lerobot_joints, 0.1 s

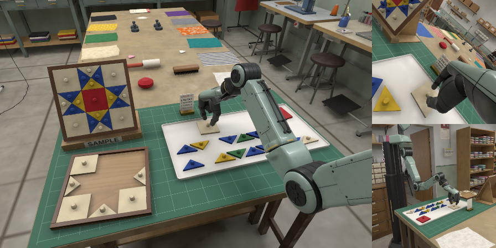R joints 26 22 96 9 -82 -13, 659 -227 47, 0 0 -100, 98 -19 0, 12, tips 19 34 148, 20 78 150, 8 53 89, -13 49 80. Torso joints 653. Base. Camera 245 339 583, 53 -57 -63, -73 -69 0
{"j1.pos": 26.2, "j2.pos": 21.9, "j3.pos": 96.0, "j4.pos": 9.2, "j5.pos": -82.0, "j6.pos": -13.4, "grip.pos": 11, "thumb_x.pos": 19.4, "thumb_y.pos": 33.8, "thumb_z.pos": 148.1, "index_x.pos": 20.5, "index_y.pos": 77.8, "index_z.pos": 149.9, "middle_x.pos": 8.2, "middle_y.pos": 52.6, "middle_z.pos": 89.4, "ring_x.pos": -13.3, "ring_y.pos": 48.6, "ring_z.pos": 79.7, "t1.pos": 653.0, "forward.pos": 0.0, "left.pos": 0.0, "turn_left.pos": 0.0}

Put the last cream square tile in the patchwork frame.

{"j1.pos": 26.1, "j2.pos": 21.6, "j3.pos": 95.3, "j4.pos": 9.2, "j5.pos": -81.1, "j6.pos": -13.4, "grip.pos": 9, "thumb_x.pos": 19.4, "thumb_y.pos": 35.8, "thumb_z.pos": 148.1, "index_x.pos": 20.5, "index_y.pos": 74.8, "index_z.pos": 149.9, "middle_x.pos": 7.4, "middle_y.pos": 53.1, "middle_z.pos": 89.3, "ring_x.pos": -13.3, "ring_y.pos": 48.3, "ring_z.pos": 79.3, "t1.pos": 652.9, "forward.pos": 0.0, "left.pos": 0.0, "turn_left.pos": 0.0}
